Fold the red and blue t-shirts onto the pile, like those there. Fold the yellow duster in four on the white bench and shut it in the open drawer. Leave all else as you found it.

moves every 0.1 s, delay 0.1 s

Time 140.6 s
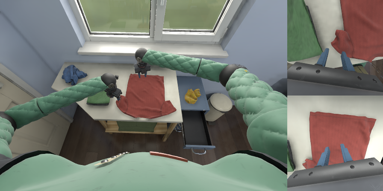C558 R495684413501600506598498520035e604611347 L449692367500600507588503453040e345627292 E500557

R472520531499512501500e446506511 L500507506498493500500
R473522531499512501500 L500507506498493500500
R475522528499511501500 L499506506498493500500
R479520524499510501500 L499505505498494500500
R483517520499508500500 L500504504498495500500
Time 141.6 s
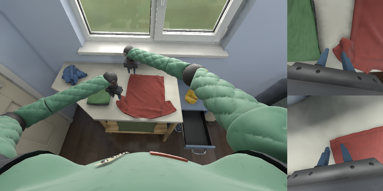C558 R474703437500600500599500487035e564616352 L449699372500600500596500471040e351631293 E500557

hold
hold
hold
R501497499
hold
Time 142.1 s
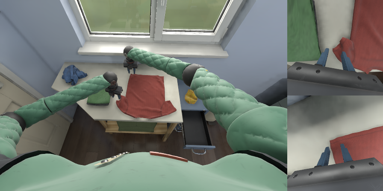C558 R474703437500600500599500488035e564616352 L448699372500600500596500470040e351631293 E500557

hold
hold
R498506500 L501509496500497499500
R496514501500499499497 L500520494500493498497e504508496
R495517501500498498500 L500525493500492498500
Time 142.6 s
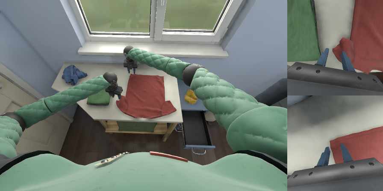C558 R473704437500600501599500488035e562616352 L448701372501600500596500472040e351632292 E500557

R495515502500499498500 L500523494500492498500
R497508500 L501513495
R501501499500500499500 L501502498
L502498499500500500500
hold
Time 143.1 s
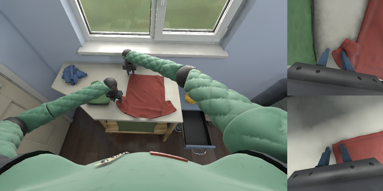C558 R472710438503600500599497489032e555617351 L449710370503600500598497482037e352635289 E500557

hold
hold
L500499499
R501499499 L501500499
R501500499 L501501499
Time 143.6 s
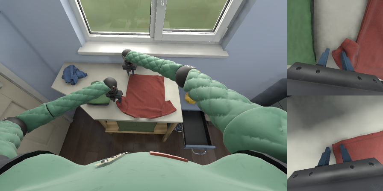C558 R471710438504600500599496489032e555617351 L448710370503600500598497482037e352635289 E500557

R501501498 L501501499
R501502498 L501501499
R502502499 L501501499
R502501499500500500495 L501501499500500500493
R503501499 L503500499
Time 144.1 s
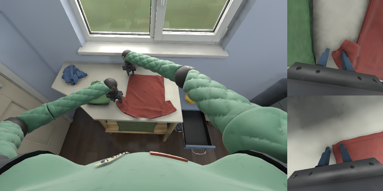C558 R471712438503600500599497489032e554618351 L448711370503600500598497482037e352636289 E500557

R504502498500500501489 L504499498500500500486
R505501498 L504499498
R505501498500500500483 L505500499500500500490
R504502498 L505500499500500500490
R504502498500500500493 L504500499500500501493
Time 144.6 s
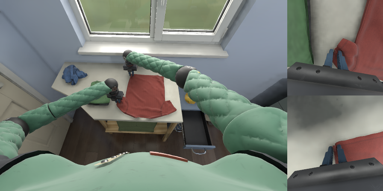C558 R473712439503600500599497489015e555618351 L450712370504600500598496482013e353636289 E500557

R506501498500500500493 L505501498500500501494
R507501498 L507501498500500500495
R506502498
hold
hold
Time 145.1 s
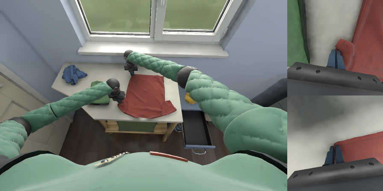C558 R475712439503600500599497489006e557618351 L452712370503600500598497482003e354638290 E500557

R502501498
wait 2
R503498498500500501500 L503495498500500501500
R504495498500500502500 L506488498500499502500
R506493498501500503495 L509482498500499503500
R506490498501500504500 L512480497501499504500
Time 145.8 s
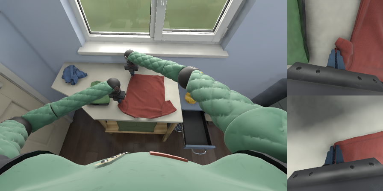C558 R475711438502600500599498489006e559618350 L454709369502600500599498483003e355637291 E500557

R507490497501500506500 L516481496501499506500
R509491498501500509500 L519484496501499509500
R510493498501500510500 L521488496501499511500
R510494499501500510500 L523490496501499511500
R510496498501500511500 L522493496501498511500
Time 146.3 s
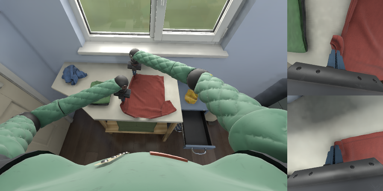C558 R479707438488599502599512489003e574622348 L463701367487599501598513485003e365640300 E500557

R510497498501500513500 L522496495502498512500
R510497498501499513500 L523497496502499513500
R509498497501500513500 L523497496502499513500
R510498498502500513500e513510489 L523498495502499513500e536503524
R511499498502500513500e513510489 L523499495502499513500e534497529
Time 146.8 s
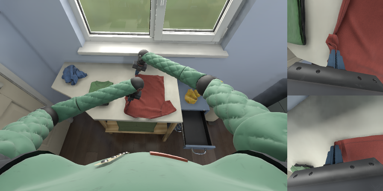C558 R483706437467595503594533490003e584627342 L474699366467594504594533488003e379644308 E500557

R510498499501500513500 L524500495502499512500e533490534
R510500498501500512500 L524501496502499511500e532476545
R509499498502500511500 L522501496501498511500e532464552
R510501498502500511500 L521503496501498511500e536463551
R509501498501500509500 L520505496501498508500e535475536
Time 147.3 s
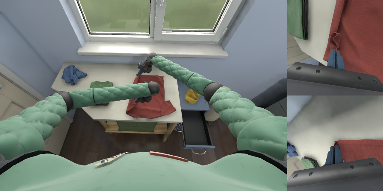C558 R489707437447585506584553491003e593633335 L486700363446584506584554492003e395635329 E500557

R509501498500500506500 L520507496501499505500e533487522
R507501498501500504500 L517509495501499503500e529491515
R506502498501500504500 L515511495501499503500e529491515
R504502498500500503500 L511510497501499502500e524493512
R503502498500500502500 L509508498500500502500e519495508
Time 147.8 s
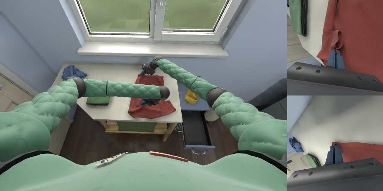C558 R493709436437577507577564492003e597637329 L496706362437577507577564495003e413625343 E500557

L504503499500500501500e511497504
hold
hold
hold
hold
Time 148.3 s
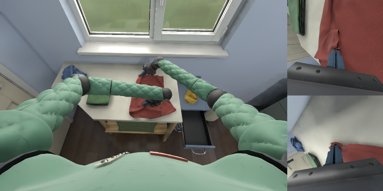C558 R494709436436576507576565492003e597638329 L498708361436576507576565496003e415625343 E500557

hold
R499498499
hold
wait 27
R498498500 L504498496e507497504
L508498493e512494506
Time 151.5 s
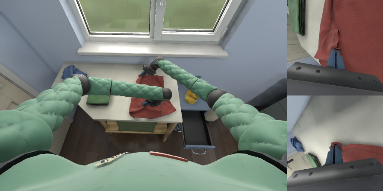C558 R494709436436576507576565492003e597638329 L498708361436576507576565496003e416624344 E500557

R498497500 L510498492e514494507
R498497500 L510498492e513495506
R498498500 L506498495e509497504
Le504498501
hold
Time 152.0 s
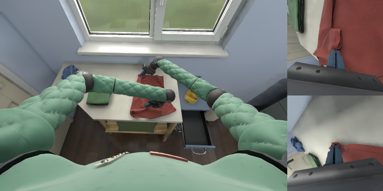C558 R493709436436576507576565492003e596637329 L503707358436576507576565496003e420622346 E500557

R499498499
hold
R500498499500500500514 L500499499500500500515
R500498499500500500504 L500498499500500500504e504497503
R499497499500500500505 L499498499500500500507e505492506
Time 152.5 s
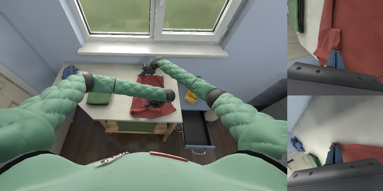C558 R493709437436576507576565492015e596637329 L503708358436576507576565496009e420622347 E500557

R500496499 L500498499e506490507
R500496499500500500510 L500498498500500500509e507490507
R501497499 L501498499e507491507
R501497499500500500503 L502498499500500500503e508491507
R503497498500500499500 L503499498500500499500e508491506
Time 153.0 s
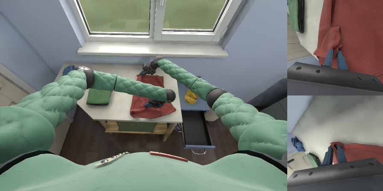C558 R493708437436576507576565492015e597637329 L503707358436576507576565496015e422617350 E500557

R505498498500500497500 L505499499500500497500e507491506
R509499498500500496500 L510500498500500496500e511488508
R513499498500500495500 L516500497499500495500e516486509
R517497498499500493500 L519496497499499492500e511491506
R519495497498500489507 L520494497500497489507e500498501
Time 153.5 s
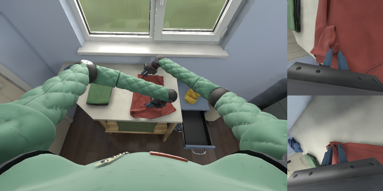C558 R499708436441580506580559492018e601634330 L510708358441580506580560495018e428610354 E500557

R519487496498500486500 L520488498500496486500e491501499
R522478496498500484511 L520481499500495484511e485499499
R525477495497499483500 L521479498500494483500e484500498
R526479494497499483500 L524481498500494483500
R528487495498499485500 L526488498500493484500
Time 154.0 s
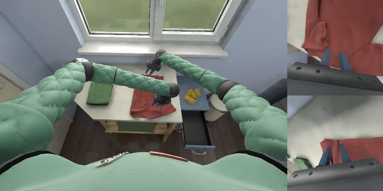C558 R510701434462593503592538490029e608625334 L520700357462593502593538502029e422609354 E500557

R529494496499498486503 L529495498501492486503
R531499496499497488500 L531499499501490488500
R533501496499497488500 L534500500501489489500e511514494
R532503496500498489500 L534502499501490489500e514513494
R529504496500498491500 L531502500501491490500e514514493
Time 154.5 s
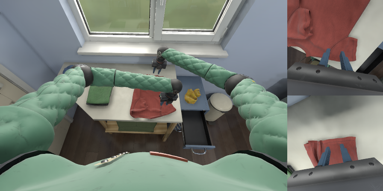C558 R527698433487599500599513493032e614617337 L537698357487599499597513519032e422616350 E500557

R525504497500498492500 L526504500501493492500e513513493
R518505497500498494503 L521503499501495494503e512510495
R511502498500499496500 L512501499501496496500
hold
hold
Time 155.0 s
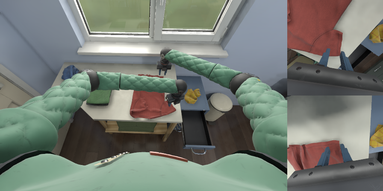C558 R539701431500600500600500496035e618615336 L550700357500600500595500531035e427621348 E500557

R499499499
hold
hold
hold
R501507498500500501497 L504509498500501501497
R503515497500500502500 L509519496500501502500
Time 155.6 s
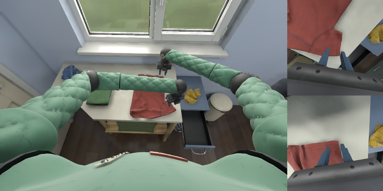C558 R539701432500600500600500496035e618615336 L550700357500600500595500531035e427621348 E500557

R505519496500500502500 L511523495499500502500
R504517497501500502500e493507499 L511520496499500502500
R502510498 L505511497
L501502498
hold
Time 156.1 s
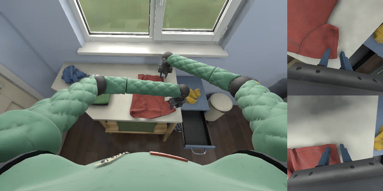C558 R541710431497600500600503496032e617618334 L555710356496600498595504530032e435626345 E500557

hold
hold
hold
R500499499
R499500499 L499499499
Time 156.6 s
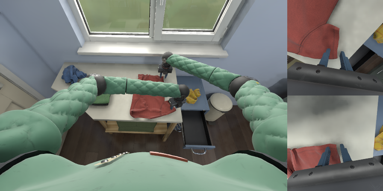C558 R541710431497600500600503496032e618618334 L555711356497600499595504530032e435626345 E500557

R499501499 L499500499
R499501499 L499501499
R499501499 L499502499
R499501499 L499502499
R499501498500500500494 L499501499500500500494
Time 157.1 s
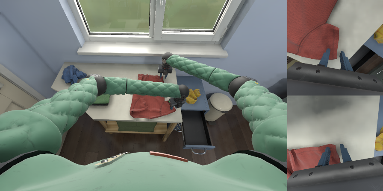C558 R541712431497600500600503496032e617619334 L555712356497600499595504530032e435626344 E500557

R498502499 L498502499
R497502499500500500490 L497502498500500500489
R497502499 L496502498
R497502499500500499494 L496502499500500500492
R496502499 L496501498
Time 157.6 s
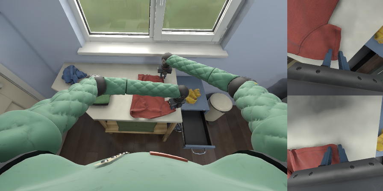C558 R541712431496600501600504496021e617619335 L555712356496600499595504530021e435627345 E500557

R496502498499500500493 L496502498500500500493
R494502498499500500493 L494502498500500500494
R493502498 L493501497
R494502498500500500495 L494501497
hold
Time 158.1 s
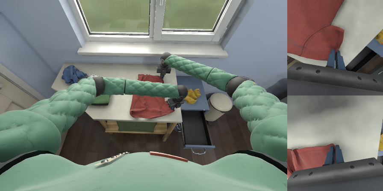C558 R538712431496600500600504496006e615620335 L553712356496600499595504530005e433627345 E500557

R499501498
hold
hold
R498497498500499499500 L496495499501500499500
R498493498500499498500 L493488499501501498500
R499489499500500497500 L490481499501502498495
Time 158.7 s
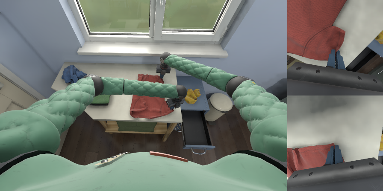C558 R538711431497600500600503497003e615619335 L551710355497600500595503530004e431627344 E500557

R499486499500500497500 L487477499501502497500
R498486498500500496500 L484479500500503495500
R497489499500501494500 L481484501500505494500e472492502
R494491500499501492500 L479487501500505492500e468492500
R491492500499501491500 L477488501499506491500
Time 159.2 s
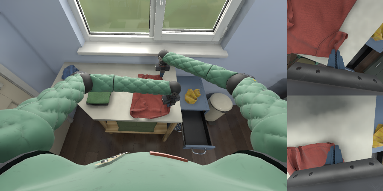C558 R537705431505600500600495496003e614617337 L543700356506600500597494524003e418622346 E500557

R490494500499501491500 L475490502499506491500
R489496500499501491500 L475493502500505491500
R490495500499501490500 L476495501500505490500
R490495500500501489500 L476496501501506489500
R490496500500501489500 L476497501501506488500e461496485
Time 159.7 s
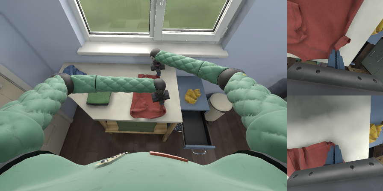C558 R532703431523597498597477494003e605614343 L531697357524597498596477514003e397620341 E500557

R488497499499501489500 L475498502500506488500e463495485
R489497500499501489500 L476499502501505488500e465497484
R489498500500501489500 L475500502501505489500e466498482
R490499500500501490500 L476500501501506489500e469497482
R490501500500501490500 L476500501502506489500e470496482
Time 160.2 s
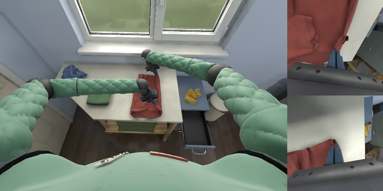C558 R527703432542591496590458493003e592613349 L518696358544590496590456503003e376619332 E500557

R491502500500501490500 L477501502502505490500e473496483
R490503499500501490500 L476502502502505490500e475496483
R492503500500501491500 L477504501502505491500e478496485
R493503500500501493500 L478506501502504492500e482497486
R495503500500501495500 L479507502503504493500e485497488
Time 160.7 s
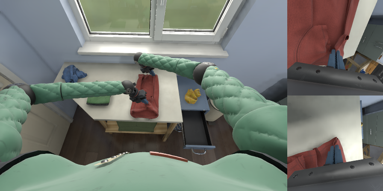C558 R522705432558581494581442491003e577613352 L504698360560580494580440492002e361616321 E500557

R496504499500500496500 L480509501503504495500
R496505499500500496500 L481512501503504497500
R496504499500500497500 L484512501503503497500
R498503499500500498500 L487510500502503497500
R499502498 L491508500
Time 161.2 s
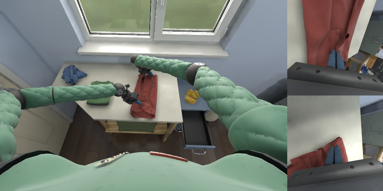C558 R519708433563577494577436491003e567614352 L494705361566575494573434484002e353615314 E500557

R500500499500500499500 L496504499501501500500
R501499499
L501499499500500500500
hold
hold
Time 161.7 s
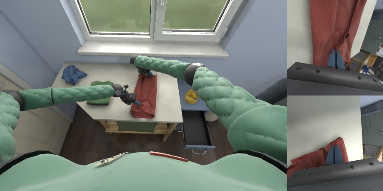C558 R519709433564576494576435491003e565615352 L492707362567574494572433482002e352616312 E500557

hold
hold
R502498498 L502498498
L503498498
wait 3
R501498499501500500514 L501499498500500500514
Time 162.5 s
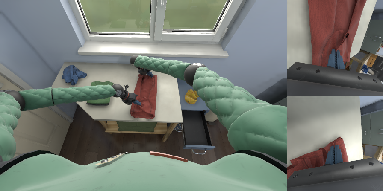C558 R519709433564576494576435491003e565615352 L493706361567574494572433482002e352616313 E500557

R501497499501500500507 L501498498500500500507
L500497499
R500496499500501500506
L500498499500500500505
R498497499500500500509 L499498499
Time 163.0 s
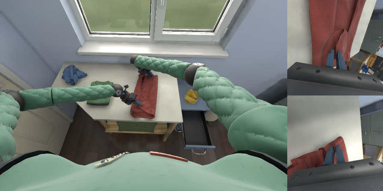C558 R519708433564576494576435490009e566615352 L492706361567574494572433482009e352616312 E500557

R496497499500500501500 L496499499500500502500
R493497499500500502500 L493499499501500503500
R490498499500500502500 L488499500501501504500
R487498499500500503500 L483499501501501505500
R490497498500498506500e492498501 L484497501502503507500
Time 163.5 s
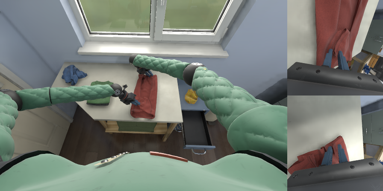C558 R516708433563578493577437490018e563615352 L488706361564576494574436482019e350614312 E500557

R497494496499495509503 L487495499504507509503
R502489493498492512500 L490491498506510510500e502485514
R502484488497491514504 L492487497507511511504
R502479484497491514500 L492484496507511512500
R501476480497490514500 L492483494507512512500
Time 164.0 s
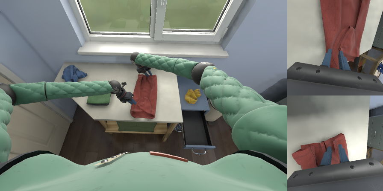C558 R513703430548587497587452501022e577613352 L481703361550586493580451466023e348606316 E500557

R500478478497490514500 L493484495507512512500
R500481477496490514503 L495486495507512512503
R501486477496490513500e528500491 L497490494506512510500
R502492476497488511500e525500491 L499493495505512508500
R503496474497486507500e520501492 L501496494504513506500
